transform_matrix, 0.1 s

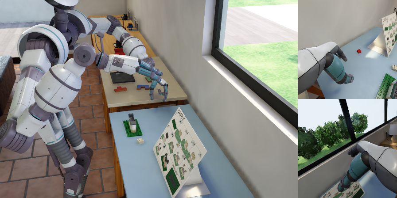R 574 -440 630, 49 63 -61, 85 -52 14, 119, tips 21 -14 152, 30 130 154, 6 130 155. L 547 275 149, -7 -47 -88, -99 14 0, 40, tips 21 -17 153, 21 -100 155, 9 -55 93. Base. Camera 771 -1630 1135, -13 88 -46, 99 15 0
right matrix: 0.224 0.845 0.485 0.574 0.580 -0.516 0.631 -0.440 0.784 0.140 -0.605 0.630; gripper: 0.119; thumb: 0.021 -0.014 0.152; index: 0.030 0.130 0.154; middle: 0.006 0.130 0.155
left matrix: -0.128 -0.990 -0.067 0.547 -0.871 0.144 -0.470 0.275 0.475 -0.002 -0.880 0.149; gripper: 0.040; thumb: 0.021 -0.017 0.153; index: 0.021 -0.100 0.155; middle: 0.009 -0.055 0.093
base: 0.000 0.000 0.000

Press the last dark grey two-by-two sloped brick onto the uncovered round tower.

right matrix: 0.224 0.846 0.485 0.574 0.579 -0.515 0.631 -0.440 0.784 0.140 -0.605 0.630
left matrix: -0.172 -0.980 -0.095 0.561 -0.850 0.197 -0.488 0.296 0.497 -0.003 -0.868 0.150; thumb: 0.021 -0.016 0.153; index: 0.021 -0.099 0.155
